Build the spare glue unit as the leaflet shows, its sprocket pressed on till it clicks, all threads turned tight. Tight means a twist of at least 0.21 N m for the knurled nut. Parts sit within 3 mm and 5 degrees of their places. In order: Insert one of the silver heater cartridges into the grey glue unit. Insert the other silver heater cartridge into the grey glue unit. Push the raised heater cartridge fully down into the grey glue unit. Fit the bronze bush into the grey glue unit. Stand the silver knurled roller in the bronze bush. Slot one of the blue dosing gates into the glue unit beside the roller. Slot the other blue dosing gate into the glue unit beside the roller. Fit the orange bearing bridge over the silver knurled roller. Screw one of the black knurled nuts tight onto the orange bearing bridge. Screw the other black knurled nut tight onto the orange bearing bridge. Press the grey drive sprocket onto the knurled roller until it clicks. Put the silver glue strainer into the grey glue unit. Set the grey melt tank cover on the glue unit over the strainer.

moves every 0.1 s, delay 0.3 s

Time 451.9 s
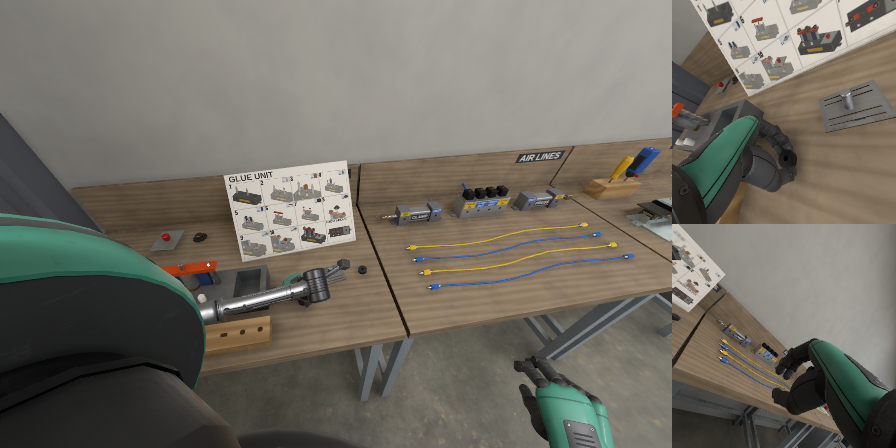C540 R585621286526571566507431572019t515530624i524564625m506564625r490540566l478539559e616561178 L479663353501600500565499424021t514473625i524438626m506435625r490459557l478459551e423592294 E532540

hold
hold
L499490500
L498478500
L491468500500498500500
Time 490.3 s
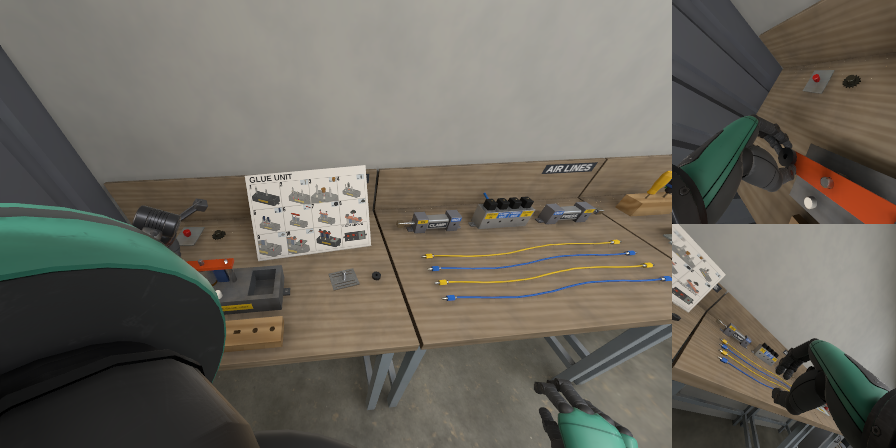C540 R587621283529571565510431571019t515530624i524564625m506564625r490540566l478539559e614561173 L391627360500600499575499433022t515471624i524434625m506434625r490459557l478458551e412593258 E534540

L502500500500555499500t502489497
L502500500500555499500t502485496i499507499m500507498r500499500
L503500500500556499500t502483495i499508498m500508497
L503499500500556499500t501492498i499503499m500503499
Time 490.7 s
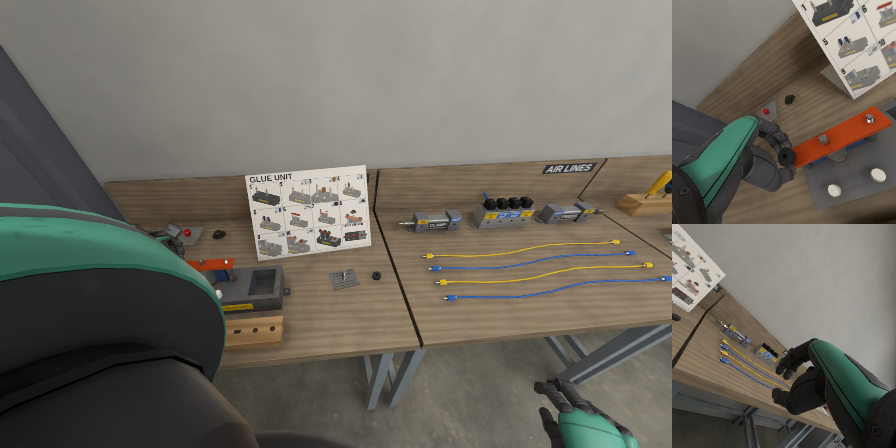C540 R587620282529571565510431571019t515530624i524564625m506564625r490540566l478539559e614561173 L390627360500600499512499401022t514471624i524434625m506434625r490458556l478458551e403583253 E534540

L503499500500554499500t501500500i500499500m500499500r500501500
L503499500500523499500t500501500i500498500m500498500
L503499499500479499500t500501500i500497500m500497500
L502500498500453500500t499500499i500496500m500497500
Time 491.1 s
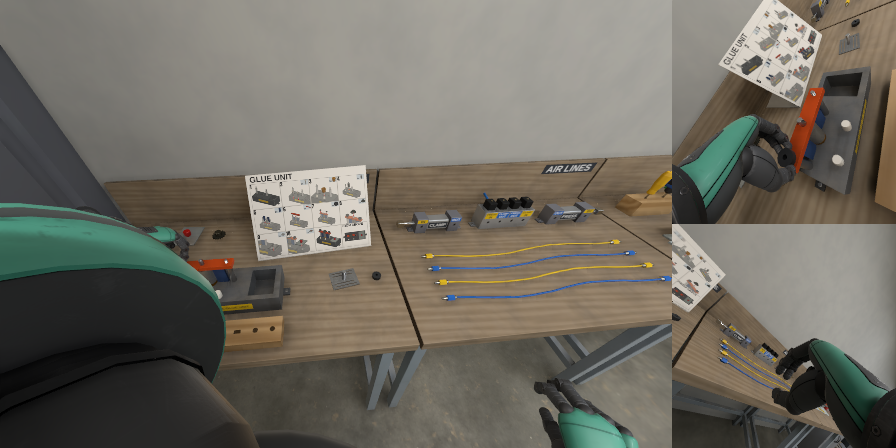C540 R587620282529571565510431571019t515530624i524564625m506564625r490540566l478539559e614561173 L390627360499600500436499424022t514472624i524435625m505435625r490457556l478458551e396575264 E534540

L501499498500447500500t500501499m500497500r500499500
L500499500500446500500i500499500e517521469
L500500501501444501500e524529480
L500500502501444501500r500501501l500501501
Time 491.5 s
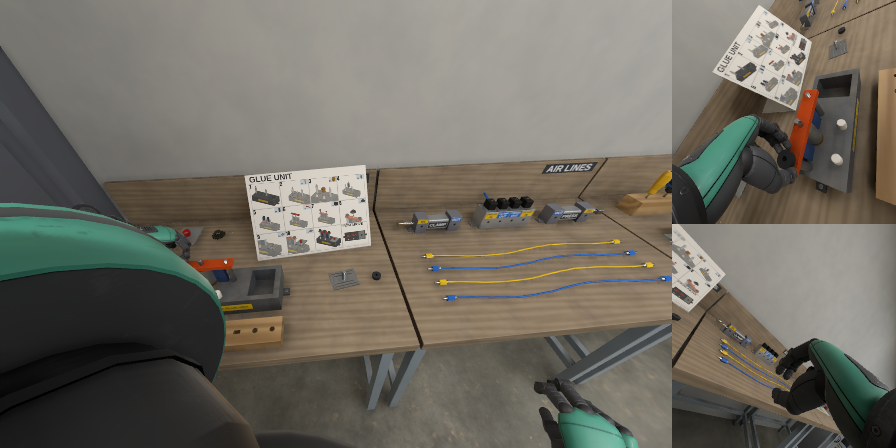C540 R587621282529571565510431571019t515530624i524564625m506564625r490540566l478539559e613561172 L390627360500600500444499417028t514475624i524432625m505432625r490458556l478458551e397576261 E534540

L500499501501444501500i500499500r500502503l500501504
L500498500501444501500t501501501r500502506l500501503
L500498500501443501500m501500501l501501506
L500499500500443500500t501497501i500503501m501504501r500500507l501501506
